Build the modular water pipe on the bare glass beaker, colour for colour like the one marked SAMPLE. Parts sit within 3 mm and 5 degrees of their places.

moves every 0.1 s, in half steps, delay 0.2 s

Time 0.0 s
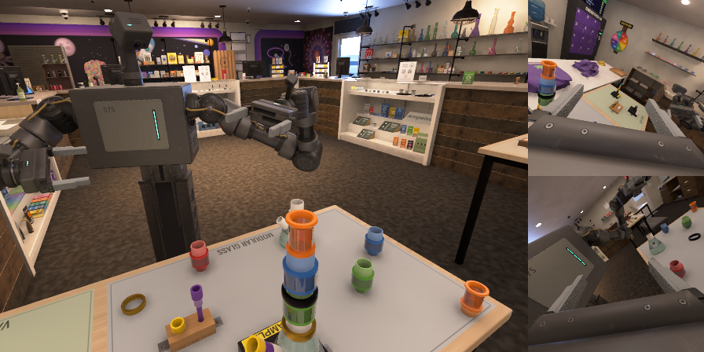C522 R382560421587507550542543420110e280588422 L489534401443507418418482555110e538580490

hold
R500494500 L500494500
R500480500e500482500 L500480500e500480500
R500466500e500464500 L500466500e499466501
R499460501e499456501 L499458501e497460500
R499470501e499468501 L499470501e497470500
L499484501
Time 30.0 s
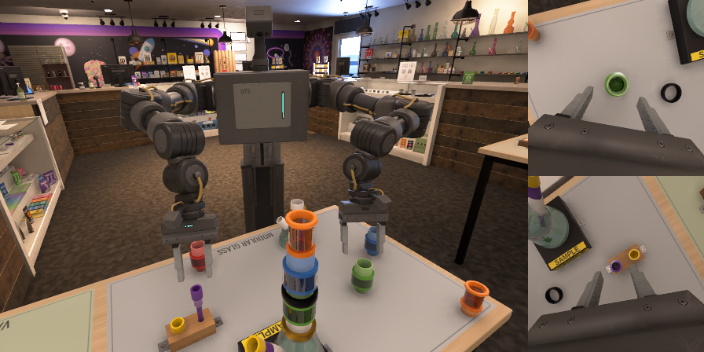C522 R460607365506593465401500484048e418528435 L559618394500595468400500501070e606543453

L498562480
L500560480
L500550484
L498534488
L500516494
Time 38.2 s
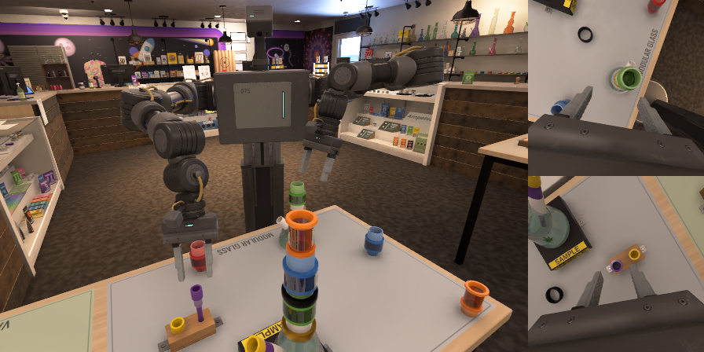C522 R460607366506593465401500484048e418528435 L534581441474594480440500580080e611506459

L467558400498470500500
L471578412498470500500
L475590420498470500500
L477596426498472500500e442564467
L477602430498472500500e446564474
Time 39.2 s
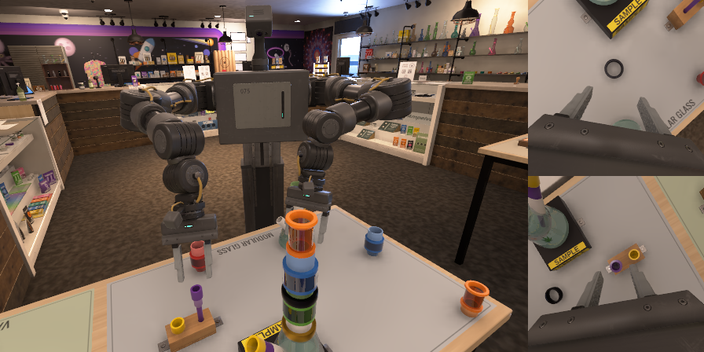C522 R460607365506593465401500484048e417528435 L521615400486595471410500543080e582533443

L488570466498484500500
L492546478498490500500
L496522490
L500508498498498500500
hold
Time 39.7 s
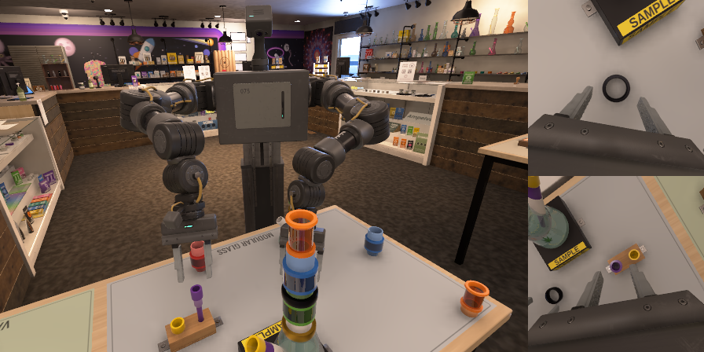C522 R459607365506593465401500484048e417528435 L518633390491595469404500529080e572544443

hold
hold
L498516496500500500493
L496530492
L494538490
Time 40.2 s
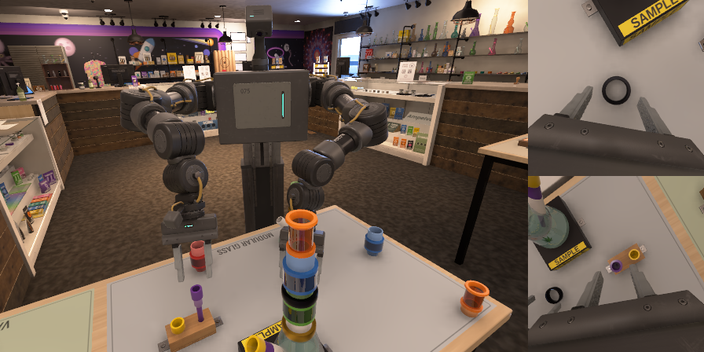C522 R460607365506593465401500484048e418528435 L518634390491594469404500528080e572545443

L496532490
L498522494
hold
hold
hold
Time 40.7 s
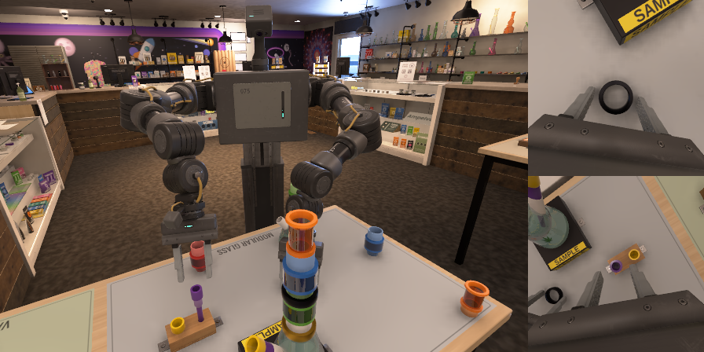C522 R460607365506593465401500484048e418528435 L517641388491595469404500528073e568549443

hold
L500500500500500500476
hold
hold
hold
hold
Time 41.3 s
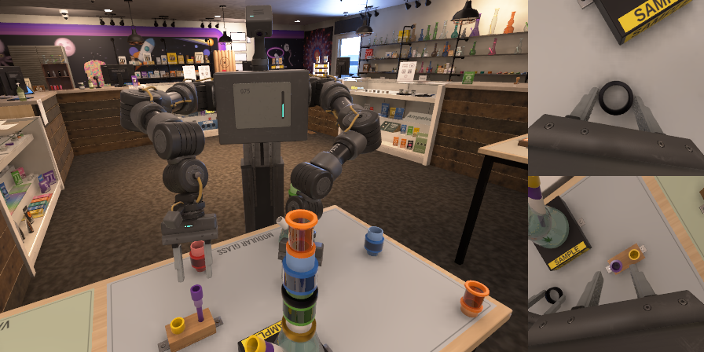C522 R460607365506593465401500484048e418528435 L518641388491595469404500528056e568549443

hold
L500498500500500500490
hold
hold
L500500500
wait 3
L500486500
L500468502
L500436502500498500500
L500410506500496500500
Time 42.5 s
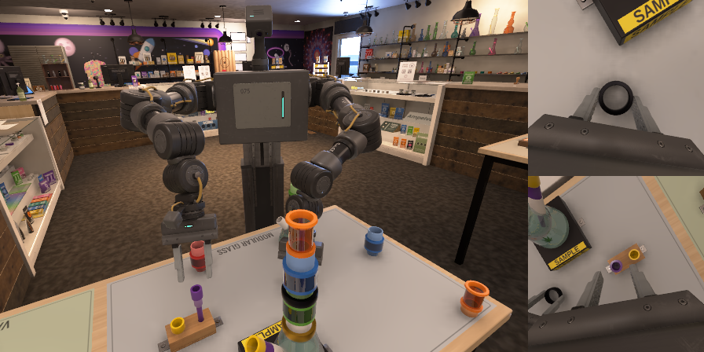C522 R460607365506593465401500484048e418528435 L517639388491594469404500528056e569548443

L502390514500492500500
L502386524500490500500
L502384534500488500500e518422498
L504386544502486500500e514410502
L503390558502482500500e508388508
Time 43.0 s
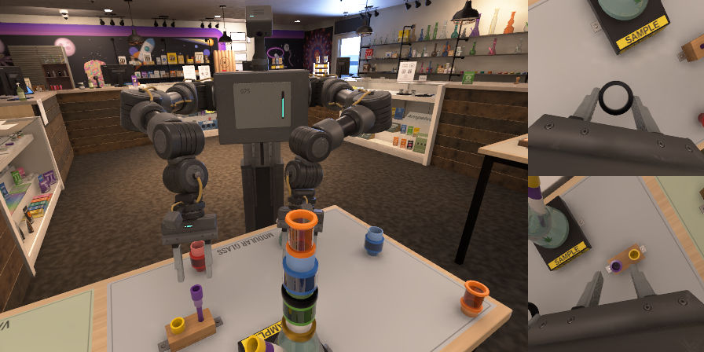C522 R460607365506593465401500484048e418528435 L518613392492594467402500522056e575531442

L505398570502480498500e502374516
L507408582502478498500e496370524
L507420592502476500500e490384528
L507434602502472500500e484392532
L507450610502472500500e474400536
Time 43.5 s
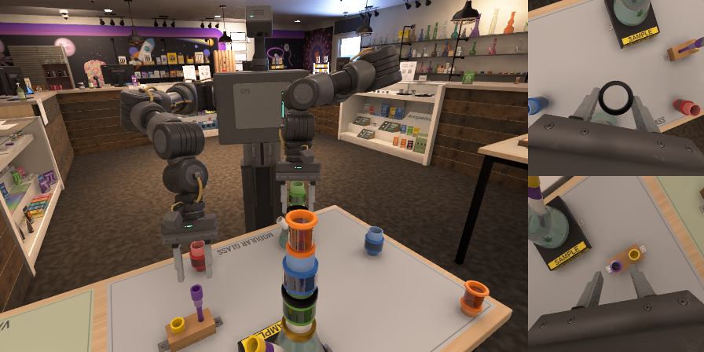C522 R460607365506593465401500484048e418528435 L519587412499594466400499502056e575502446

L509468618502474498500e466412536
L507484622502474498500e460434530
L507498618502476500500e450442528
L507506606502478500500e446454523
L507510580502484500500e454472516
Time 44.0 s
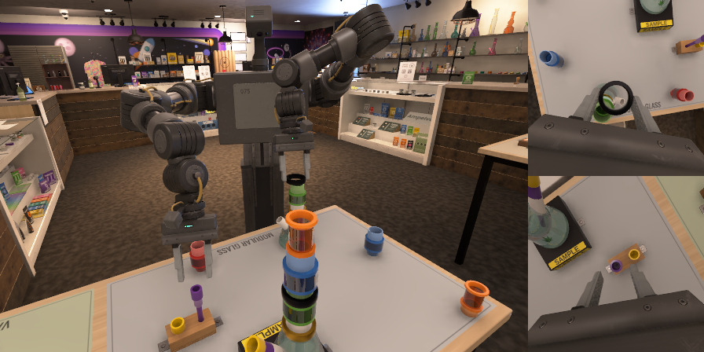C522 R460607365506593465401500484048e418528435 L520581438505594467402499483056e567483454

L504510552504488500500
L502506524502494500500
hold
L500500502
hold
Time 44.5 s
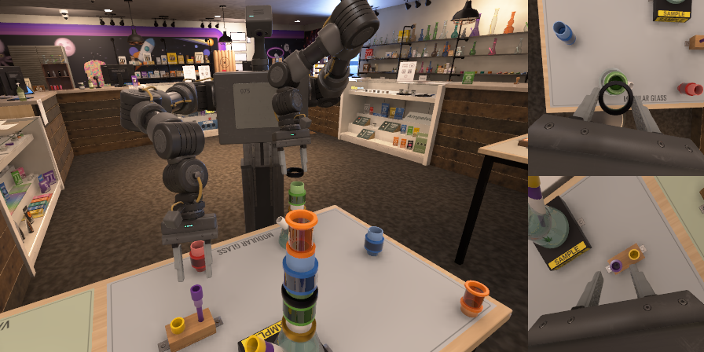C522 R460607365506593465401500484048e418528435 L521582450508594468403500474056e560479456

hold
hold
hold
L504502486502500500500
L508506474504500500500
L508518470
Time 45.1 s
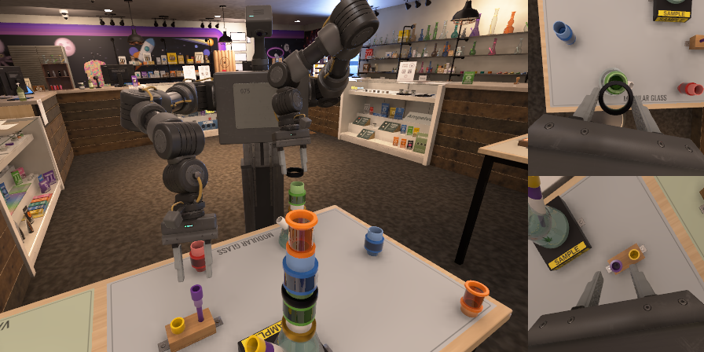C522 R460607365506593465401500484048e418528435 L521582449508595468403500474056e561479456

L506530476502500500500
L504538486
L500540494
L500540502
L500534502
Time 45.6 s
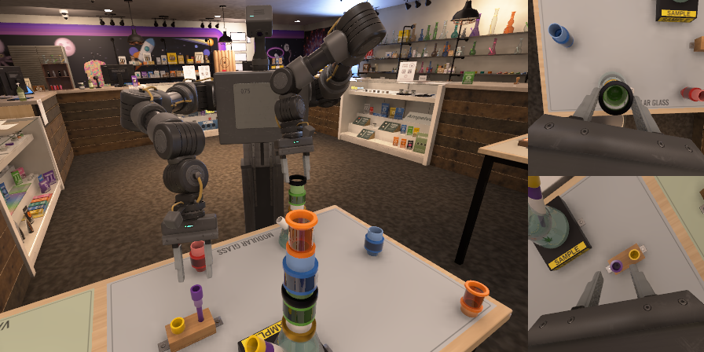C522 R460607365506593465401500484048e417528435 L523589444508595471403500474056e563487452

L500520500
hold
hold
L500502500500500500524
hold
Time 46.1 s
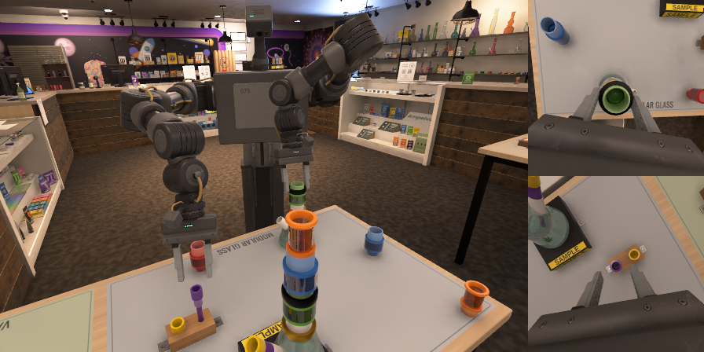C522 R460607365506593465401500484048e418528435 L523594444508595470403500474056e562490450

hold
L500500500
hold
hold
hold
hold
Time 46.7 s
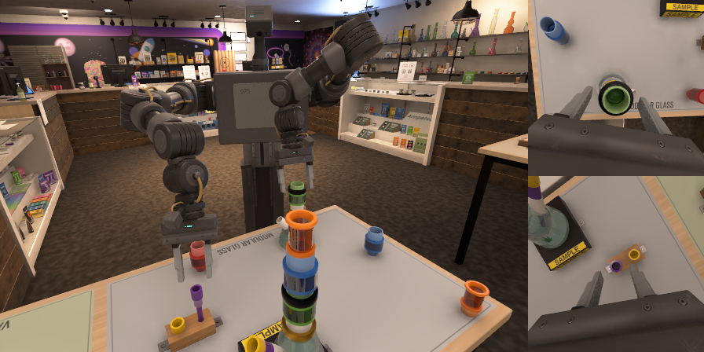C522 R460607365506593465401500484048e418528435 L523594444508595470403500474080e562491450

L500488506
L498472512
L498444522e504446528
L502422528500502500497e514428540
L516420526e534428544
L536432518502502500500
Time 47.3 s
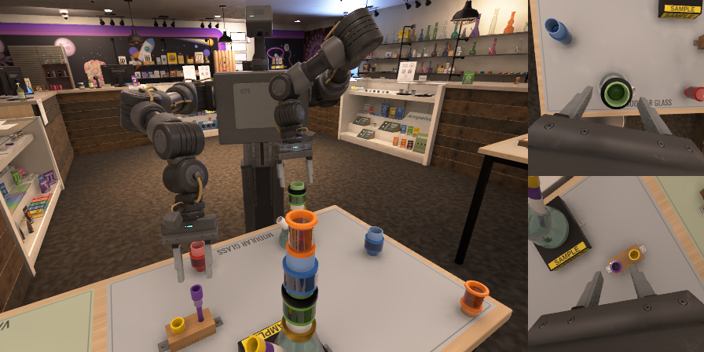C522 R460607365506593465401500484048e418528435 L523585448508595470403500474080e563481455

L562468499502502500500
L582502481502504500500
L592536469502504500500
L594554463502504500500
L592566463e598570491
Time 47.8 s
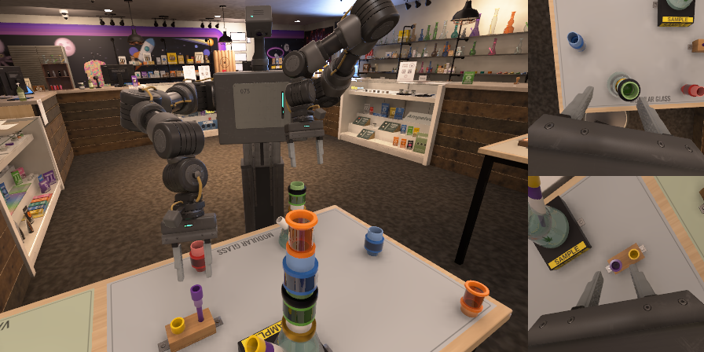C522 R460607365506593465401500484048e417528435 L536578448507595471403500477077e583479459

L590570465500504500500e596572499
L586574469
L584578469500504500500
L582580467500504500500
L580578467
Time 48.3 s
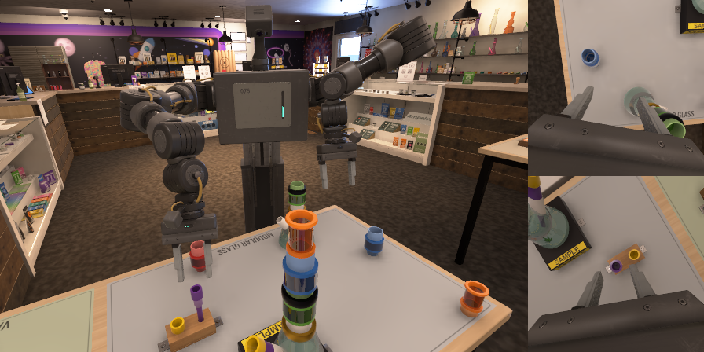C522 R460607365506593465401500484048e417528435 L558595439506596472402500480077e607498459

L574576471500504500500
L566568475e566576533
L550552482e548562526
L530532488
L512514494
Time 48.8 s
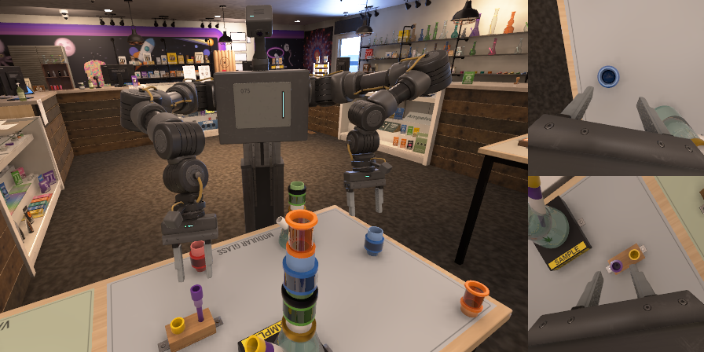C522 R460607365506593465401500484048e417528435 L577614431505596472401500483077e625517466

hold
L498498500
hold
hold
hold
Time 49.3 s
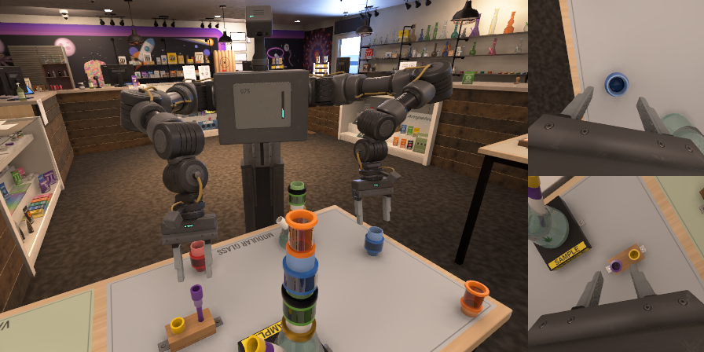C522 R460607365506593465401500484048e417528435 L580617430505596472401500483077e626519467

L500510496500502500492
L500522492
L500542488500500500500
L502556484
L504562482
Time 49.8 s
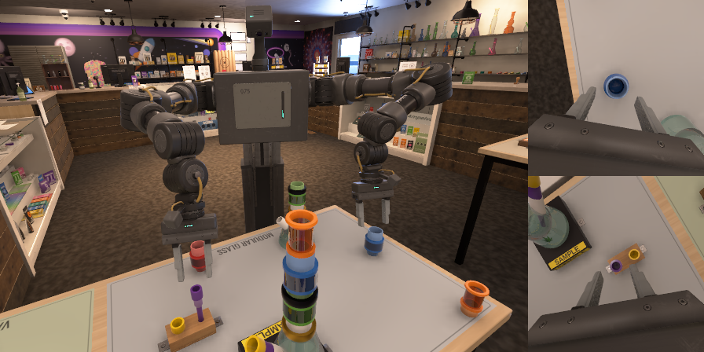C522 R460607365506593465401500484048e418528435 L580621429505596472401500483069e625522466

L504560482
L502548486
L500534490
L500516494
hold
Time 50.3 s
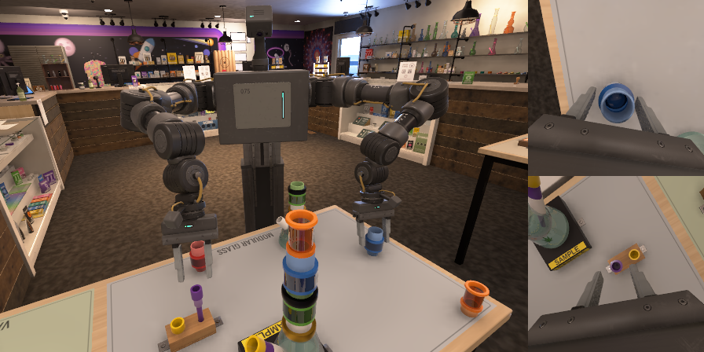C522 R460607365506593465401500484048e417528435 L581634425505596472401500483069e624532464

hold
hold
hold
L500500500500500500476
hold
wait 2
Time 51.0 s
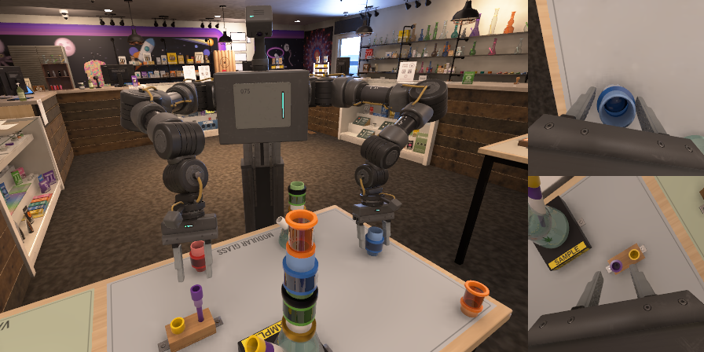C522 R460607365506593465401500484048e417528435 L581635425505596472401500483059e623532464

hold
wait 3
L498488502500502500500
L496472502500506500500
L488446504500514500500e504458504
L480426510500524500500e506442508
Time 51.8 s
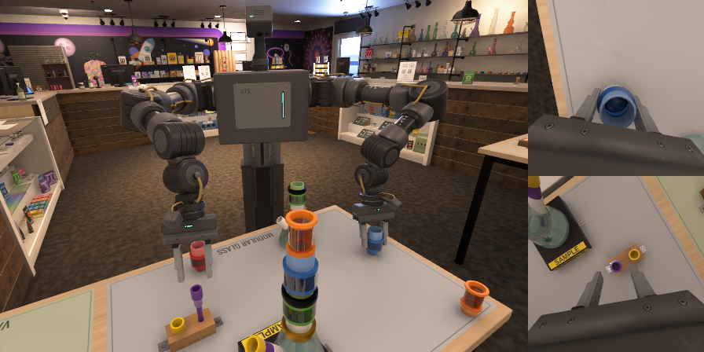C522 R460607365506593465401500484048e417528435 L580633425504596472401500485053e624531464

L464418518500532500500
L452426524500536500500
L444434525500540500500
L442442525500540500500
L442444527500540500500
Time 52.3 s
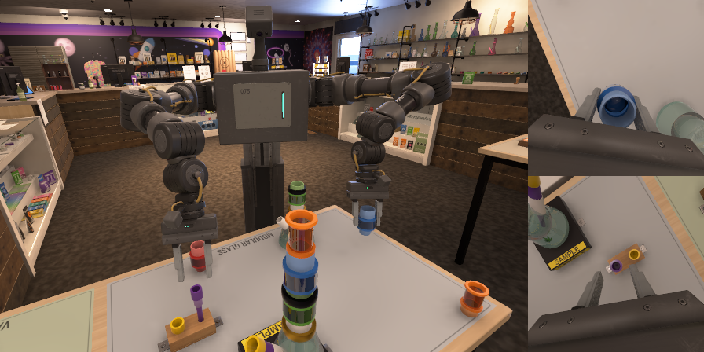C522 R460607365506593465401500484048e418528435 L571615429497596471401500512053e624518465

L442444527502540500500
L440444529502540500500
L440444529500538500500
L440442529500540500500e474452494
L444444527500540500500e472454496
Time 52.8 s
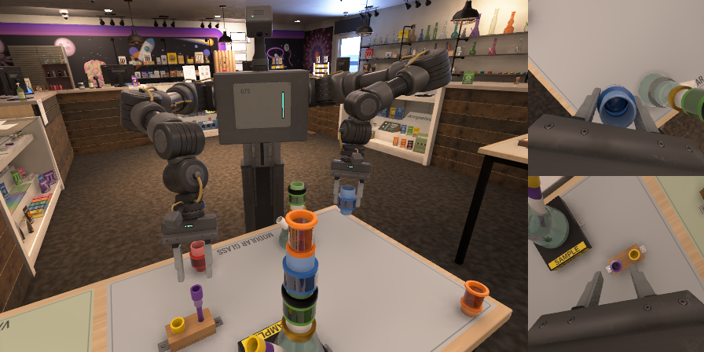C522 R460607365506593465401500484048e418528435 L556601436487596474411500545053e619508464

L442444527500540500500e472454496
L442444529500538500500e472460496
L440442529502540500500e470456498
L442444529502538500500e470456500
L448448528500536500500e472460502
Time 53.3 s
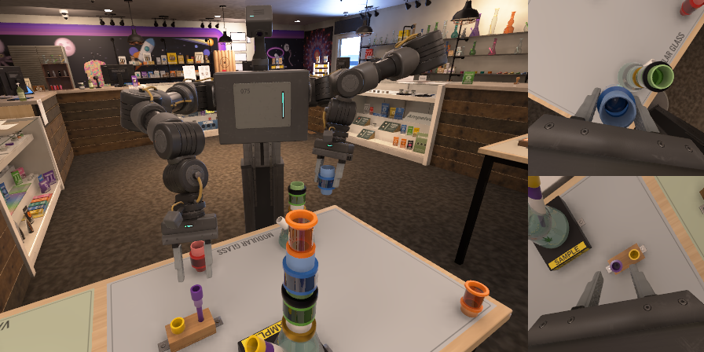C522 R460607365506593465401500484048e418528435 L541587443480596480432501573053e612497463

L452454526500532502500e476464502
L466466520500524502500e482476502
L478478512500516500500
L490490506
hold
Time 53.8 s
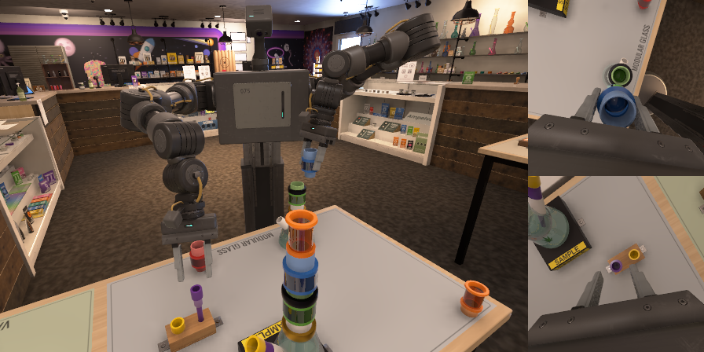C522 R460607365506593465401500484048e418528435 L531577449475596485451501587053e606489463

hold
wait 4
L492500494
L480502488
L462504480
L452506474
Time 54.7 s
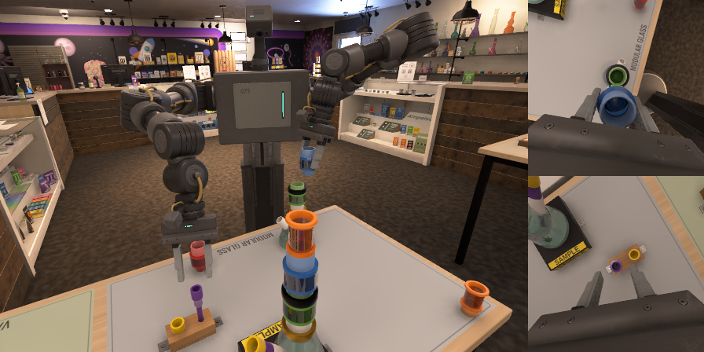C522 R460607365506593465401500484048e418528435 L529576448475596486452500588053e604489462

L462516480
L478526488
L494534496
L500536500
L500534502
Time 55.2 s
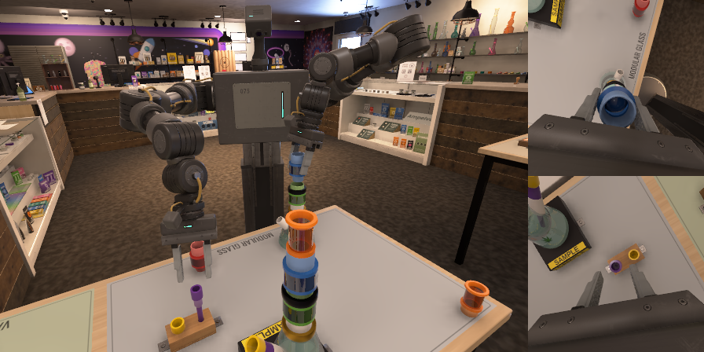C522 R459607365506593465401500484048e417528435 L521581443475596486452501588053e596493456

L500530502
L500518500e498508496
hold
hold
hold
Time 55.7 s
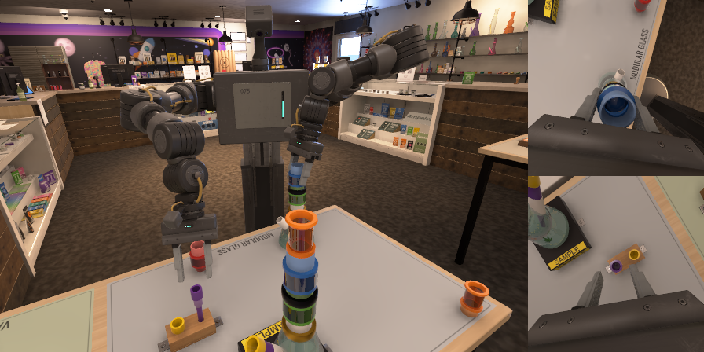C522 R460607365506593465401500484048e418528435 L522587444475596486452500588053e595497454

hold
L500502500500500500523
hold
hold
hold
hold
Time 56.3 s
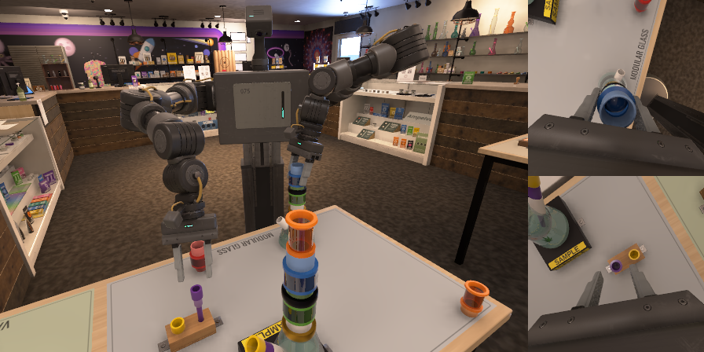C522 R460607365506593465401500484048e417528435 L522587444475596486452500588069e595497454

hold
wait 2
L510494506
L524486512500498500500
L550476520500492500500
L574470525500486500494
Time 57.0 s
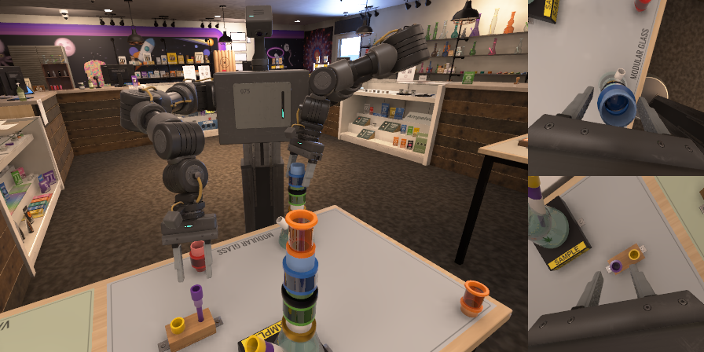C522 R459607365506593465401500484048e417528435 L525586445475596486451500587076e598496455

L596472513500480500500
L606484495500474500500e595496565
L606502469498466500500e585514557
L598518447498462500500e568528543
L589532429498460500500e552540526
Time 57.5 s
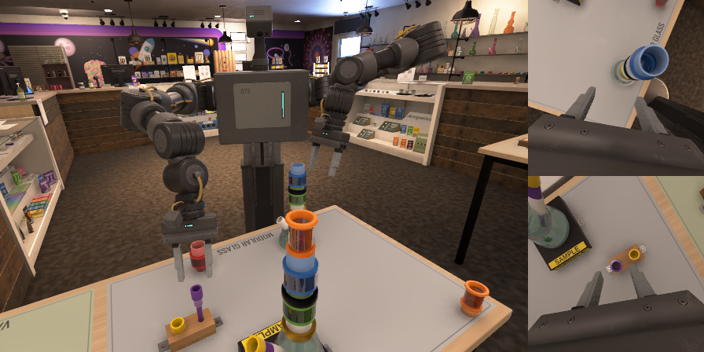C522 R460607365506593465401500483048e417528435 L546581445478595480436501576070e618495469

L581540419498462500500e536540514
L577544415498462500500
L575544415498462500500
L575544417498462500500
L575542417498462500500
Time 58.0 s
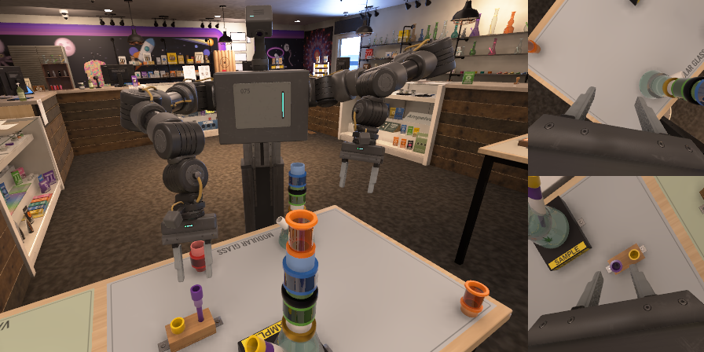C522 R460607365506593465401500484048e417528435 L567591426485595473414501551070e628505473

L577544415496460500500
L575544415496460500500e492528484
L575544417496462500500
L573542415496462500500
L573540417496462500500
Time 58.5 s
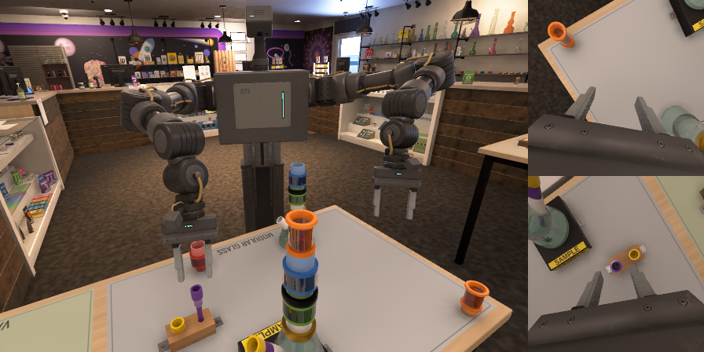C522 R460607365506593465401500484048e417528435 L586602405494595468402501519070e627513470

L573542417498462500500
L573542417498462500500
L573542415496462500500
L567538421496464500500
L559536431496468500500
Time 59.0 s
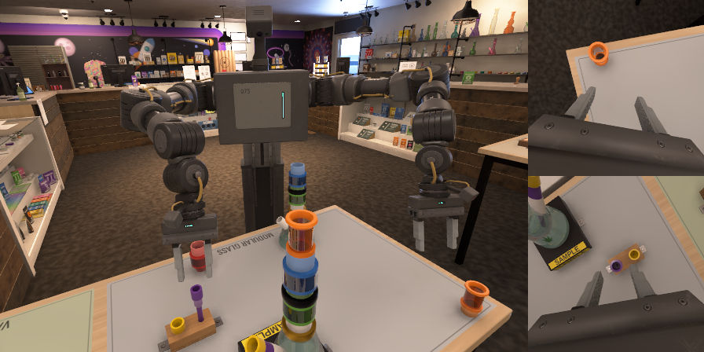C522 R460607365506593465401500484048e417528435 L608614382506594467401500483070e620523461

L540526448498478500500
L524516466498486500500
L508506482
L502502494498496498500
hold
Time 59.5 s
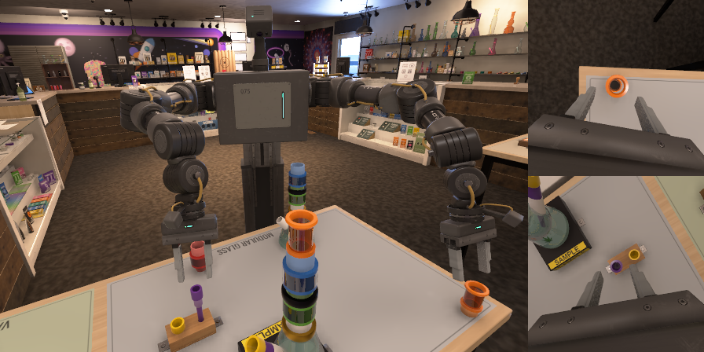C522 R460607365506593465401500484048e417528435 L616619373510594467405500469070e609531454

L498498500500500500500
hold
hold
hold
L500514496500500500491
L502530490
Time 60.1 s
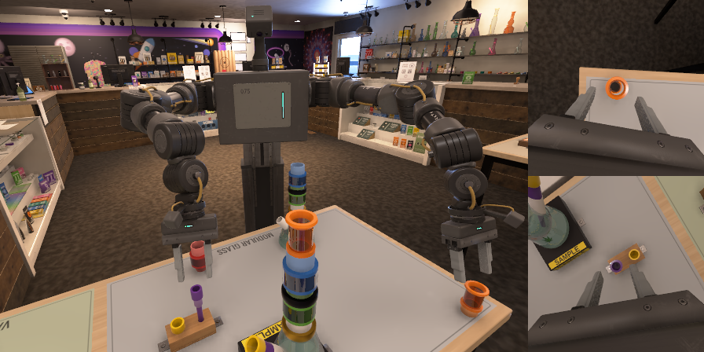C522 R460607365506593465401500484048e417528435 L616619373511594467405500469070e609531454

L504550482
L506560478
L504558480
L504542484
L502520492
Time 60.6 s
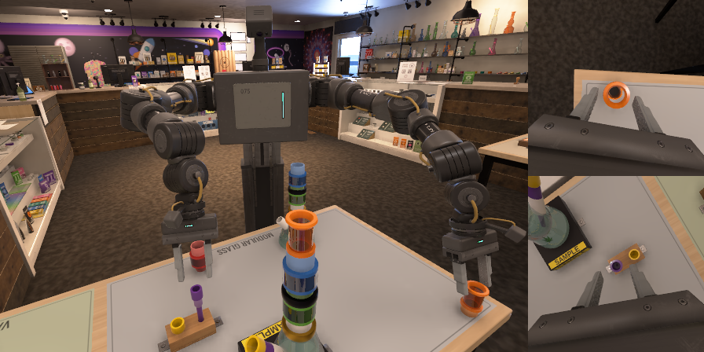C522 R460607365506593465401500484048e417528435 L617629369511594468405500469061e599543450

L502506498
hold
hold
hold
hold
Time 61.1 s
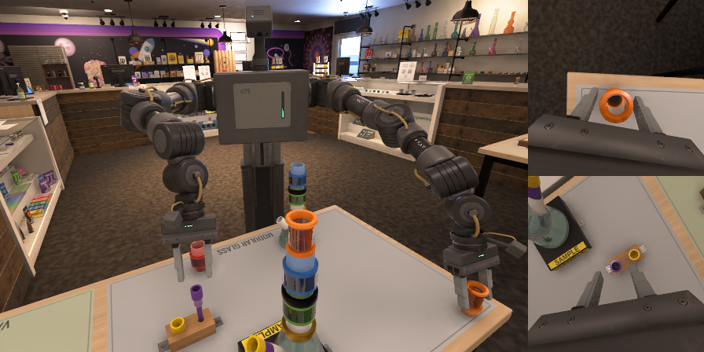C522 R460607365506593465401500484048e417528435 L617633368511594467405500469061e595547449

L498498500500500500476
hold
L500500500
hold
hold
hold
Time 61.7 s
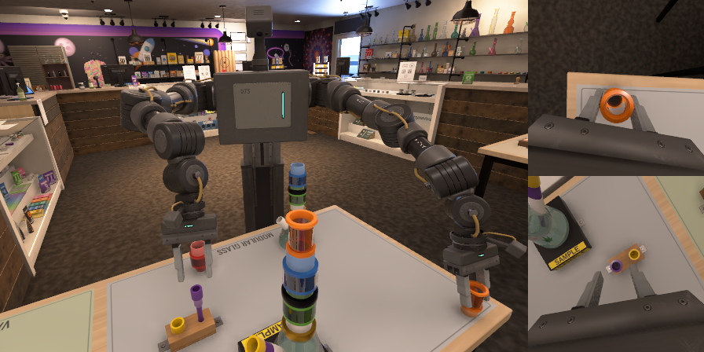C522 R460607365506593465401500484048e417528435 L617633368511594467405500469045e594547448

hold
L500500500500500500490
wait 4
L500488500
L498470502500504500500
L494440504500508500500
L486416512500512500500
L472402526500516500500e570402529
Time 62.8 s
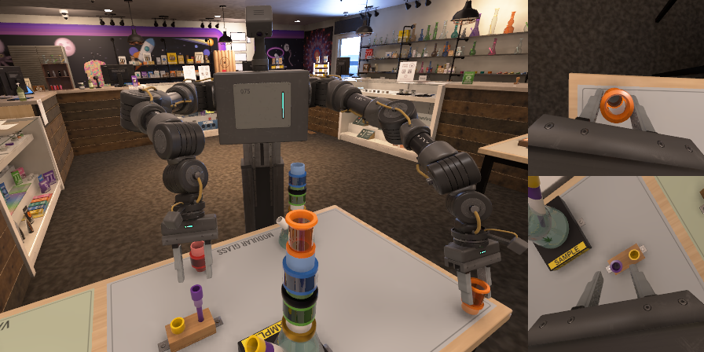C522 R460608365506593465401500484048e417528435 L617628368510594467404500471044e599541449

L456402542500522500500
L439416557500526500500
L427432567500528502500
L421444571502528502500
L417448573502528502500
